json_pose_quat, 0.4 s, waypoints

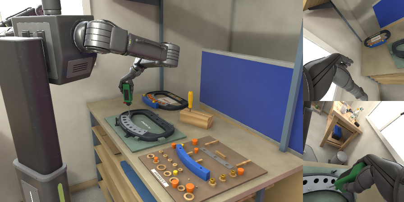R 461 7 219, 5 3 -100, -38 92 1, 37, tips 15 10 105, 17 60 106, 3 59 106, -11 59 101, -23 53 92. L 383 402 488, 0 0 -100, -100 0 0, 81, tips 13 10 103, 18 -89 104, 3 -90 105, -11 -90 102, -24 -88 86. Base. Camera -530 -805 609, 79 52 -33, 54 -84 -2
{"right": {"position": [0.461, 0.007, 0.219], "rotation": [0.026, -0.193, 0.981, 0.012], "gripper": 0.037, "thumb": [0.015, 0.010, 0.105], "index": [0.017, 0.060, 0.106], "middle": [0.003, 0.059, 0.106], "ring": [-0.011, 0.059, 0.101], "little": [-0.023, 0.053, 0.092]}, "left": {"position": [0.383, 0.402, 0.488], "rotation": [0.001, -0.707, 0.707, -0.003], "gripper": 0.081, "thumb": [0.013, 0.010, 0.103], "index": [0.018, -0.089, 0.104], "middle": [0.003, -0.090, 0.105], "ring": [-0.011, -0.090, 0.102], "little": [-0.024, -0.088, 0.086]}, "base": [0.000, 0.000, 0.000]}

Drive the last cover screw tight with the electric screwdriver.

{"right": {"position": [0.471, 0.017, 0.233], "rotation": [0.026, -0.151, 0.988, 0.010], "gripper": 0.021, "thumb": [0.015, 0.052, 0.090], "index": [0.017, 0.037, 0.098], "middle": [0.004, 0.046, 0.101], "ring": [-0.010, 0.055, 0.101]}}
